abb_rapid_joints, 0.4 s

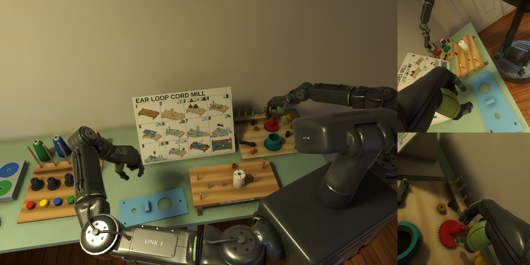R joints 92 58 -114 75 100 -31 -5, 589 -372 832, 0 0 -100, 95 32 0, 31, tips 15 24 124, 23 70 126, 6 70 125, -10 40 66, -21 39 59. L joints 84 55 -72 67 119 -99 -84, 489 338 977, -1 0 -100, 19 98 0, 15, tips 15 -26 124, 15 -68 126, 6 -44 74, -10 -40 66, -21 -39 59. Torso joints 378. Base. Camera -144 405 1770, 63 -32 -71, -48 -88 -3
T_ROB_R: MoveAbsJ [91.6,57.7,-113.9,75.4,100.1,-31.4,-4.8], vmax, fine, tool0;
T_ROB_R: g_MoveTo 30.9;
T_ROB_R: Set_thumb [14.9,24.1,124.4];
T_ROB_R: Set_index [23.3,70.2,125.9];
T_ROB_R: Set_middle [6.3,69.8,125.1];
T_ROB_R: Set_ring [-9.8,40.2,66.3];
T_ROB_R: Set_little [-20.9,39.5,59.1];
T_ROB_L: MoveAbsJ [83.9,55.4,-71.8,66.9,119.2,-99.4,-83.9], vmax, fine, tool0;
T_ROB_L: g_MoveTo 15.3;
T_ROB_L: Set_thumb [14.6,-25.6,124.3];
T_ROB_L: Set_index [15.0,-67.8,125.6];
T_ROB_L: Set_middle [6.2,-43.8,74.0];
T_ROB_L: Set_ring [-10.0,-40.2,66.0];
T_ROB_L: Set_little [-21.1,-39.2,59.4];
Set_torso [378.3];
Set_base [0.0,0.0,0.0];

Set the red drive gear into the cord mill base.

T_ROB_R: MoveAbsJ [89.6,57.1,-113.6,74.4,100.1,-29.8,-5.4], vmax, fine, tool0;
T_ROB_R: g_MoveTo 14.4;
T_ROB_R: Set_thumb [15.0,32.3,124.4];
T_ROB_R: Set_index [23.3,60.6,125.2];
T_ROB_R: Set_middle [6.3,60.9,125.1];
T_ROB_R: Set_ring [-9.9,40.3,66.6];
T_ROB_R: Set_little [-20.6,39.5,59.1];
T_ROB_L: MoveAbsJ [83.9,55.4,-71.8,67.0,119.2,-99.4,-83.9], vmax, fine, tool0;
T_ROB_L: g_MoveTo 15.2;
T_ROB_L: Set_thumb [14.7,-25.7,124.3];
T_ROB_L: Set_index [14.8,-68.3,125.6];
T_ROB_L: Set_middle [6.1,-43.8,73.3];
T_ROB_L: Set_ring [-10.0,-40.2,66.1];
T_ROB_L: Set_little [-21.6,-39.2,59.5];
Set_base [0.2,0.1,0.0];
